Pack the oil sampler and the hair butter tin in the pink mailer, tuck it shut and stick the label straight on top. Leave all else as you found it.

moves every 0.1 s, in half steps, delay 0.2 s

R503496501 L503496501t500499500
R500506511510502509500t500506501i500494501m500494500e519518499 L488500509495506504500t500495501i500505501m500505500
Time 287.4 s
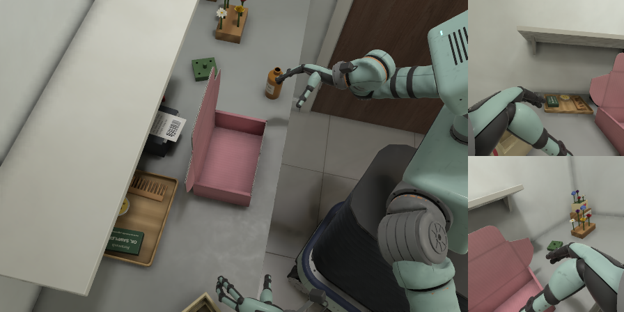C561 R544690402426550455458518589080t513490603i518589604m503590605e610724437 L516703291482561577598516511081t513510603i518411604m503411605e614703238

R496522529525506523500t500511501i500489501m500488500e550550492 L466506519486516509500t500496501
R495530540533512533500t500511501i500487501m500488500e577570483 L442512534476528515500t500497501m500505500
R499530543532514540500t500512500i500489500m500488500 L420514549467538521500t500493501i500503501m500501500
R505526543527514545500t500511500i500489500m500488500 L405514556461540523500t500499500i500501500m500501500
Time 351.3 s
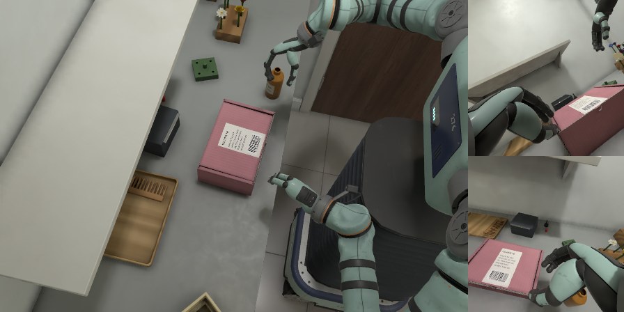C561 R538689411495584446418527550040t512513604i518566605m503566605e608681470 L538710350457573553575561476013t513473604i518448605m504448605e574687246

L500490494t500506500i500494500m500495500
L496480482t500512500i500489500m500489500
L492470473t500512500i500488500m500489500
L489462466
L488462468i500497500e491454469
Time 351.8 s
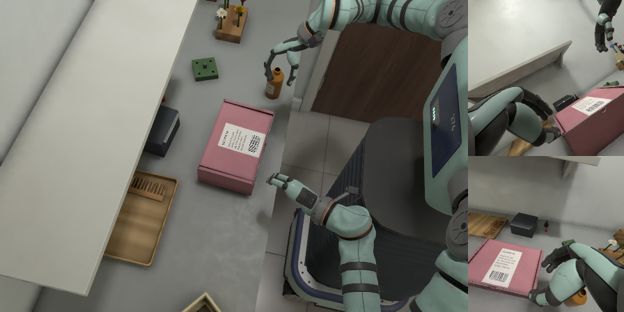C561 R538689411495584446418527550040t512513604i518566605m503566605e608681470 L536705345457573553575561476034t513484604i518437606m504437606e573683243

L490470474e492460477
L494480483
hold
hold
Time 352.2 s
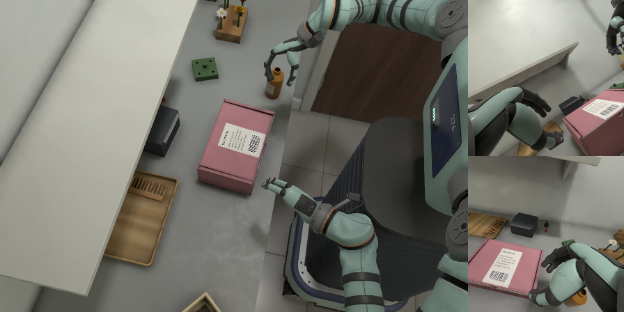C561 R538689411495584446418527550040t512513604i518566605m503566605e608681470 L534700340457573553575561476038t513486604i518436606m504436606e572674237

hold
hold
hold
hold
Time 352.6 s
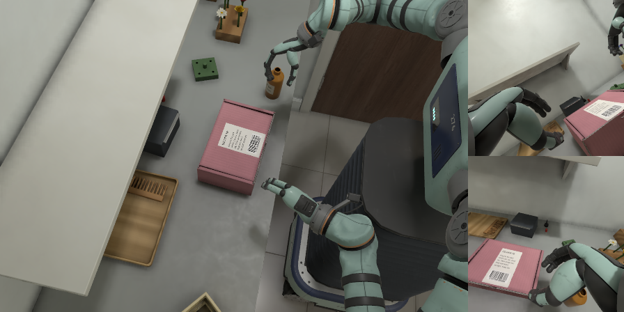C561 R538689411495584446418527550040t512513604i518566605m503566605e607681470 L534700340457573553575561476038t513486604i518436606m504436606e572674237

L502496499
hold
hold
hold
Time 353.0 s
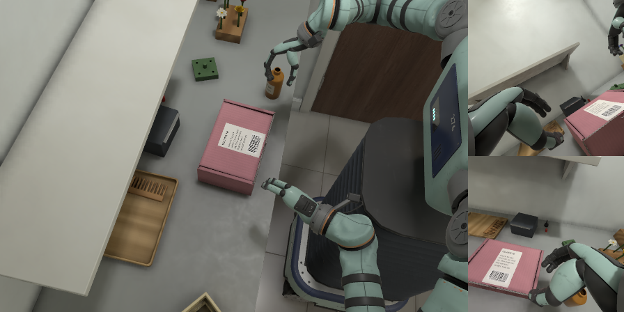C561 R538689411495584446418527550040t512513604i518566605m503566605e607681470 L534700340457573553575561476038t513486604i518436606m504436606e572674237

done
